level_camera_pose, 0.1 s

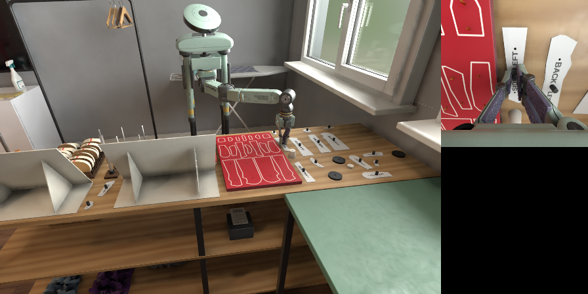R 318 639 1185, 0 100 0, 99 0 14, 9. Base. Camera 666, -2 49 87, 100 4 0
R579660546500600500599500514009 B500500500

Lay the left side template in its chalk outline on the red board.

R578654546500600500599500514000
